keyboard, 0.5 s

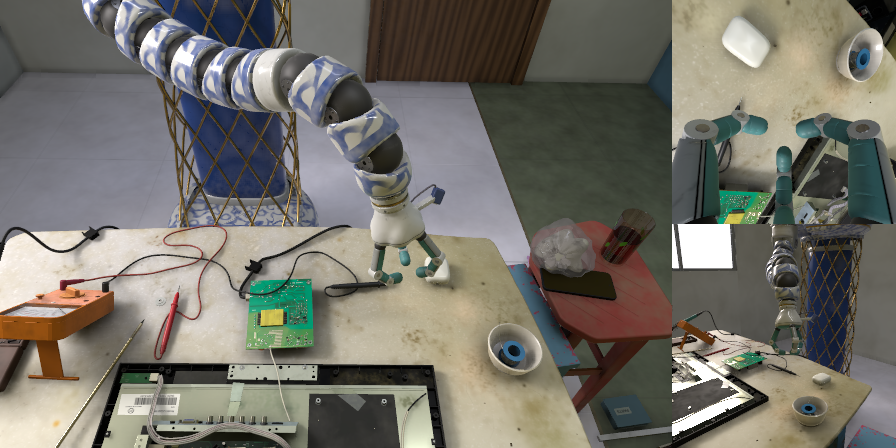R 141 650 494, 29 93 -21, 2 -23 -97, 33, tips 0 -28 134, 20 11 132, -19 11 132. Camera 749, 2 73 68, 100 -2 0

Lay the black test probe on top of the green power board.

> a44 f36 w27 i5 q3 j9 x2 thumb 0 7 -2 index 4 2 2 middle -4 2 2
